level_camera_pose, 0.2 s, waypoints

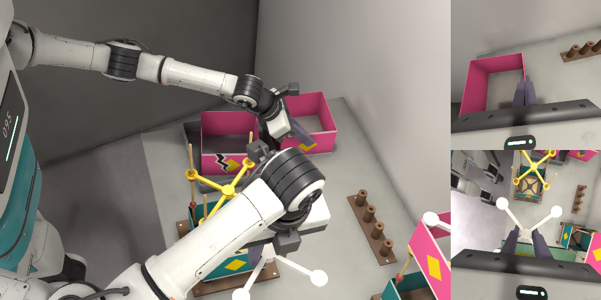R 78 800 448, -4 99 15, 97 0 26, 34. L 230 1103 955, 64 77 10, 15 0 -99, 0. Base. Camera 1170, 1 77 64, 100 -1 0
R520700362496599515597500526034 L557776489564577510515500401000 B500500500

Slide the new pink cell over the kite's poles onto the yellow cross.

R520700362496599515597500526001
